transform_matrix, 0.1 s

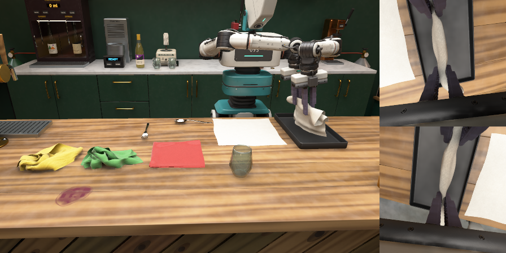R 436 146 1047, 0 18 -98, 3 -98 -18, 8. L 567 145 1048, 0 18 -98, -1 98 18, 18. Base. Camera 1650 -411 1463, -91 4 -40, 4 100 1
right matrix: 1.000 0.028 -0.002 0.436 0.028 -0.984 0.176 0.146 0.003 -0.176 -0.984 1.047; gripper: 0.008
left matrix: -1.000 -0.006 -0.003 0.567 -0.007 0.984 0.177 0.145 0.002 0.177 -0.984 1.048; gripper: 0.018
base: 0.000 0.000 0.000

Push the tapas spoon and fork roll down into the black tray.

right matrix: 1.000 0.023 -0.001 0.436 0.023 -0.985 0.174 0.145 0.003 -0.174 -0.985 1.047; gripper: 0.007
left matrix: -1.000 -0.007 -0.003 0.567 -0.008 0.984 0.180 0.145 0.002 0.180 -0.984 1.049; gripper: 0.015
